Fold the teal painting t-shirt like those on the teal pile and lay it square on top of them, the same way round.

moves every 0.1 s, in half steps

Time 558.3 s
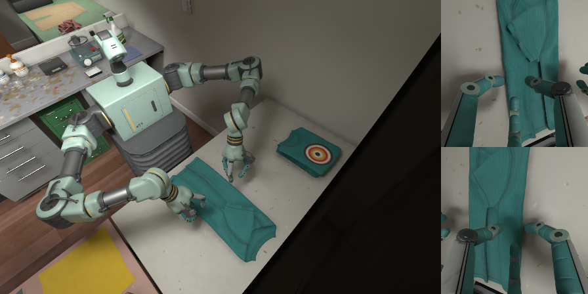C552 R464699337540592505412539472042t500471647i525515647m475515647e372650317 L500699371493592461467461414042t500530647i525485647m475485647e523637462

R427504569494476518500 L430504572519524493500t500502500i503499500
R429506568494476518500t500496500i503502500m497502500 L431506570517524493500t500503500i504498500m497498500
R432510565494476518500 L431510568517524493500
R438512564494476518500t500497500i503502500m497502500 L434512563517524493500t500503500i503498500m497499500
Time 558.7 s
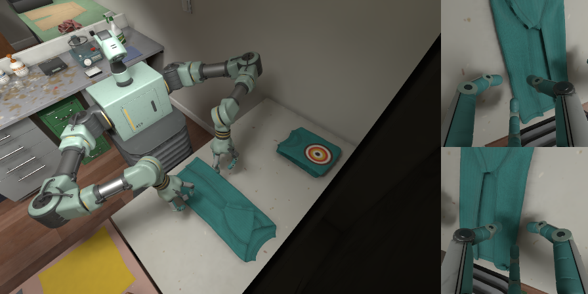C552 R451701348529595507414529458050t500467647i528517647m472516647e369647317 L488700383492595471453471416050t500533647i528484647m472483647e522634464

R444512562494478518500 L437514558517522493500t500503500m498499500
R447514559494478518500t500497500i503501500m497502500 L440514553517522495500t500504500i503498500m497498500
R451516556496478516500i502501500 L443516550515520496500i502499500m498499500
R456516553495480514500t500497500i503501500m497501500 L446516545515520494500t500503500i503499500m497498500e490486471
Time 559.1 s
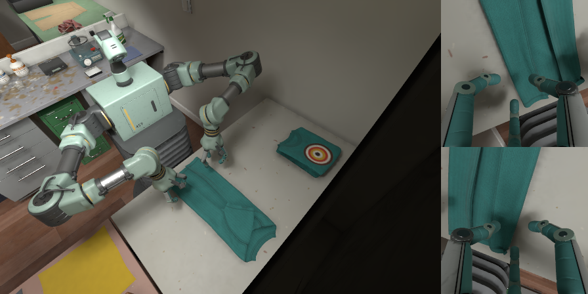C552 R442704358519598506418519446056t500464647i531518647m469518647e371645318 L478703393492598482442481421057t500537647i531482647m469482647e521631461

R459516550495480514500i502501500 L449518542513520495500m498499500e487488468
R464516545495482514500t500498500i502501500m498501500 L452516537513518495500t500502500i502499500m498499500
R469516541497484513500 L457516532511516495500
R473516538497486511500t500498500i502501500m498501500 L462516529511514495500t500502500i502499500m498499500
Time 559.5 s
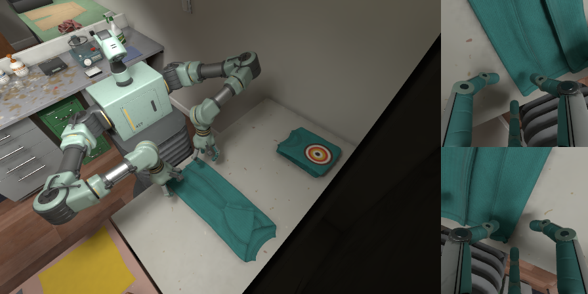C552 R435707366510599505423511437061t500461647i533519647m467519647e375644319 L470707400494599490433489427061t500539647i533481647m467481647e519629455

R478514535496486509500 L467514523509514496500i501499500
R480512528498488507500 L471514522510512497500
R486508518499492504500 L479508516506508498500
hold
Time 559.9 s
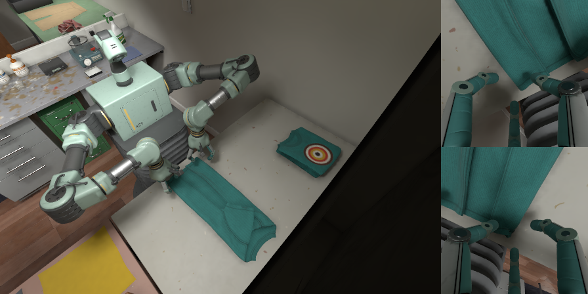C552 R432709371505600504427507432064t500460647i534520647m466520647e379644319 L465709404496600496428494431064t500540647i534480647m466480647e517629450

hold
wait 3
R501498502 L500498500
L499498498
hold
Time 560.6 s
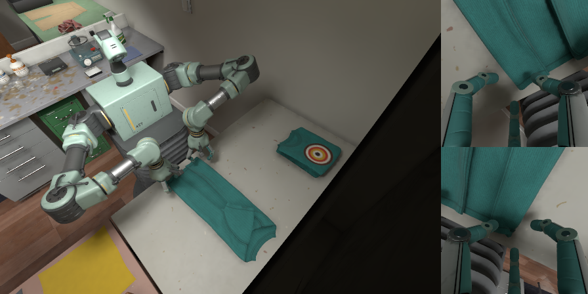C552 R431710371505600504428507431064t500460647i534520647m465520647e379644320 L465709404496600496427494431064t500540647i534480647m466480647e517629450

hold
hold
R499502502 L499502502
R499506502 L499508502
R501512502 L499514502
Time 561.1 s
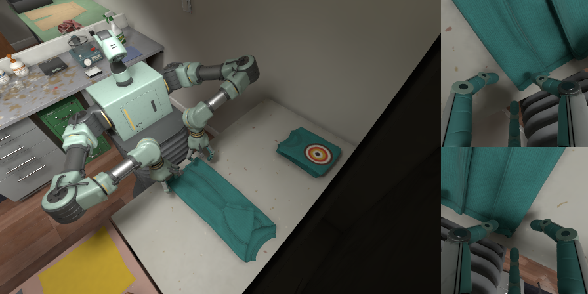C552 R431711371505600504428507431064t500460647i534520647m465520647e379645320 L465710403496600496427494431064t500540647i534480647m466480647e517630450

R500514500 L498516501
R500516500 L498518501
R499518502 L498518501
R499520502 L499520502
